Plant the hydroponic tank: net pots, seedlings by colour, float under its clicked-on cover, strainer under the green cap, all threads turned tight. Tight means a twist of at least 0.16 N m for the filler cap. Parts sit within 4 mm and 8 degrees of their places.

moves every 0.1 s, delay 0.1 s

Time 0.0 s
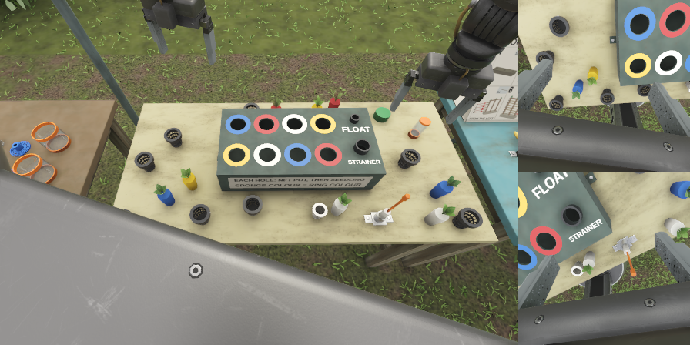C561 R594606347500600500595500469110e616520292 L462590375500600500595500469110e414505338

hold
B500500506
B501500520
L499500500 B501500539
R497499501 L496501500 B501500553
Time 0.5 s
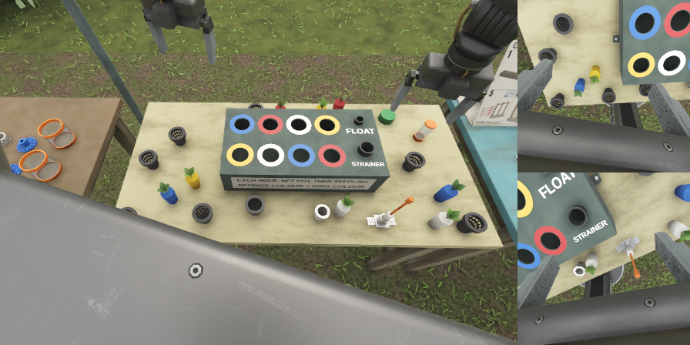C561 R593607347500600500595500469110e617520290 L461590375500600500595500469110e416505340

R495499502 B501500558
B502500555
B502500544
B501500527
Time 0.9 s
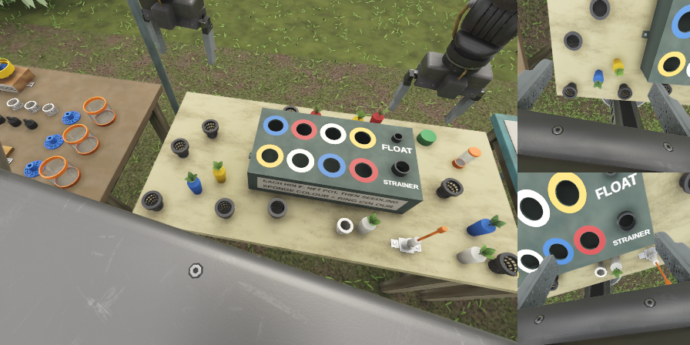C561 R593606347500600500595500469110e618520291 L461590375500600500595499469110e416505338

R505501498 L505498499
L505498499
R502500498
hold
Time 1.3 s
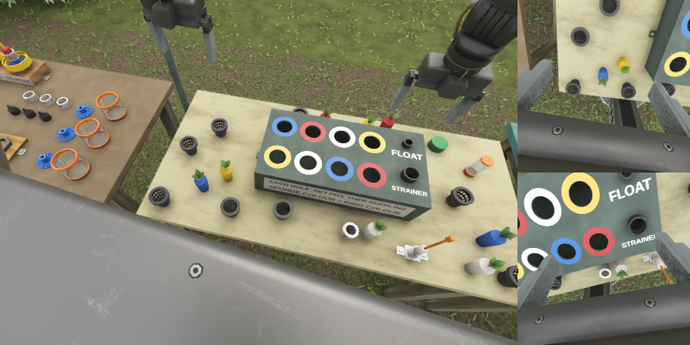C561 R593606347500600500595500469110e616520292 L462589375500600500595500469110e414505338

hold
hold
hold
hold
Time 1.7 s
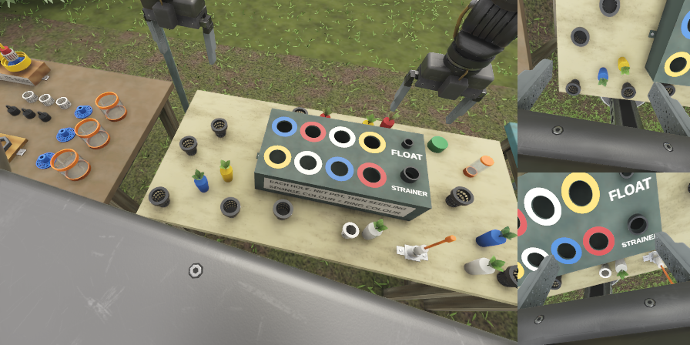C561 R593606347500600500595500469110e616520292 L462590375500600500595500469110e414505338

R508505491500498500460 L499507499500502500460
R516511482500495500460 L495517499500505500460
R526517472500493500460 L492527498500508500460
R532520465500491500500 L492532498500509500467
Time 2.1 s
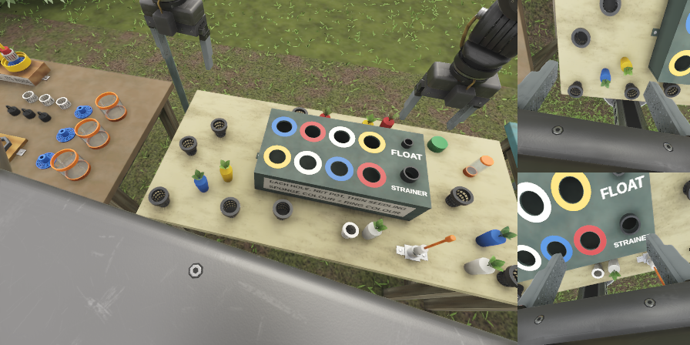C561 R600610340500600500597500475077e624522287 L460596374500600500593500463085e413508339

R536522461500491500500 L491534497500510500500
R536521461500491500500e534507466 L491534497500510500500
R535520461500490500500 L490535498500510500500e490526506
R535520461500490500500 L489536498500510500500
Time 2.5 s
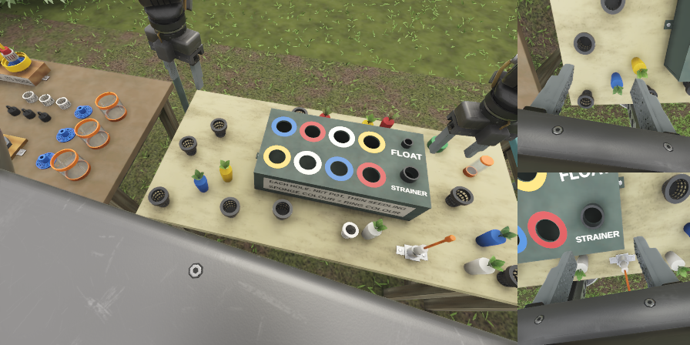C561 R616620322500600501600500491066e638525273 L455613373500600499585500448066e409518342

R534520462500491500500 L489535498500510500500
R535520461499491500500 L490535498501510500500e489527503
R536520461499490500500 L491534498501511500500e491528503
R536520461500490500500e522519459 L490535497500510500500e493524502
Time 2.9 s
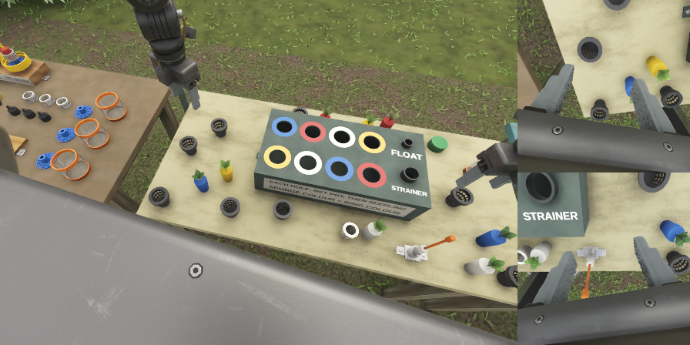C561 R631629306500600500600500505066e649530257 L451628373500600500576500436066e405529344

R535520462500491500500e520521457 L491535498500510500500e494522502
R535520462500491500500 L491535498500510499500e493528501
R535521462500491500500e514520458 L490535498500510500500e493527500
R535521462500490500500e512522457 L490536498500510500500e496524500
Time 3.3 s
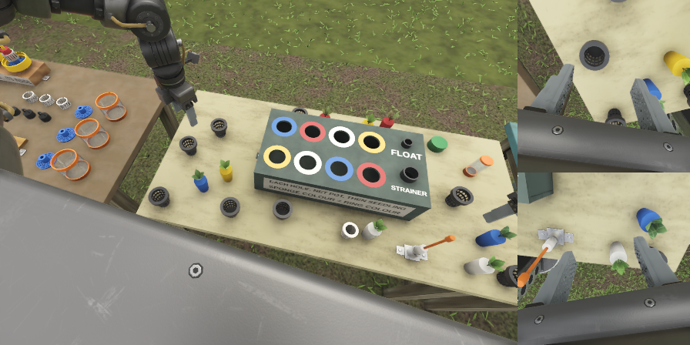C561 R644637291500600500599500516066e657539239 L447641372500600500568500426066e403540344

R534522462500490500500e508523458 L491535498500511500500e499519502
R535524462500490499500 L492534498501510500500e498523500
R534527463500491499500 L494530498501509500500
R531528466500491500500 L494526499500507500500
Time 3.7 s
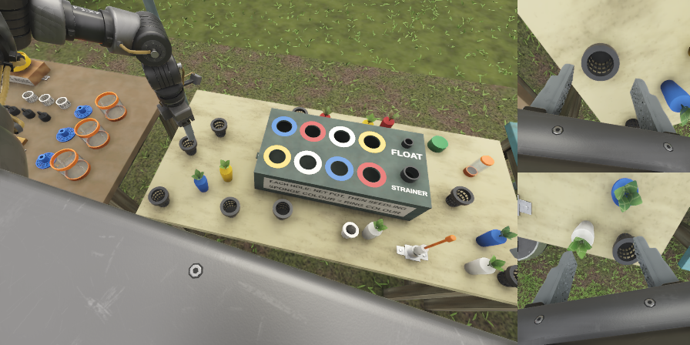C561 R660647274500600500595500532066e659546223 L444655371500600500555500417066e403548344

R524528474500492500500 L496518500500505500500
R517529482500493499500 L497514499500504500500
R509525491500496499500 L499507500
R503519497
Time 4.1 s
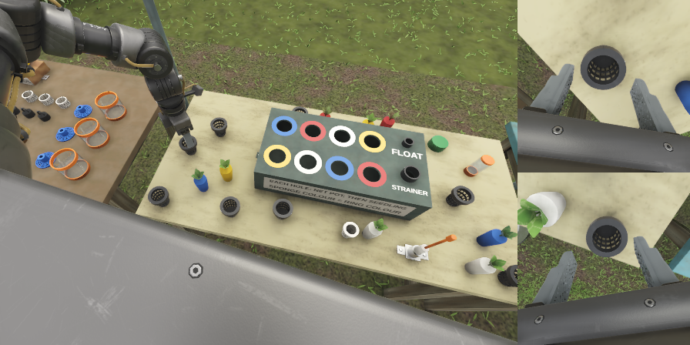C561 R666658267500600500592500539066e659551219 L443660371500600500551500414066e403552345

R500510500
L500500500
hold
hold
R500500500
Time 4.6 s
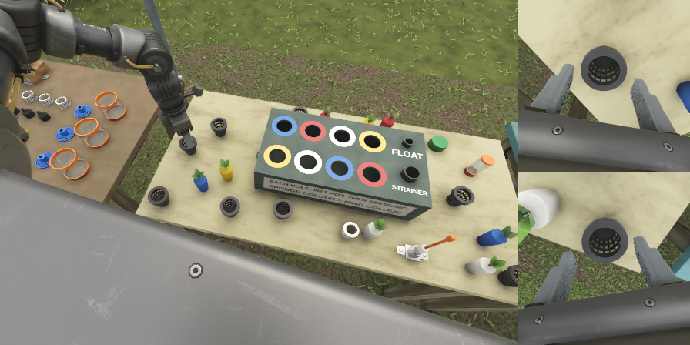C561 R666660267500600500592500539066e659552220 L443660371500600500551500414066e404552345

R500502500500500500497 L500501500500500500497
R500510500 L500510499
R501518500 L499519499
R501518500 L499519499
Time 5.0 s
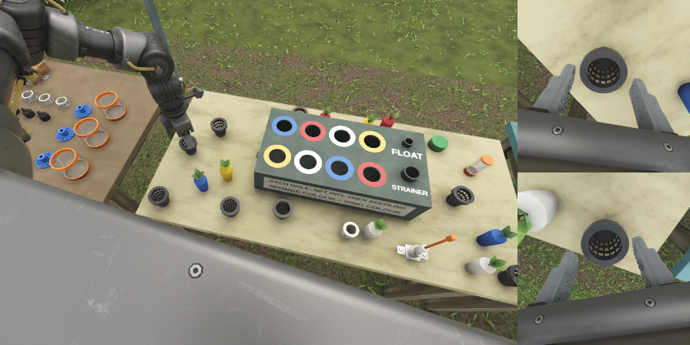C561 R667664267500600500592500539063e659554222 L443664371500600500551500414063e405555345

R501513500 L500513500
R500507500 L500506500
hold
L500500499
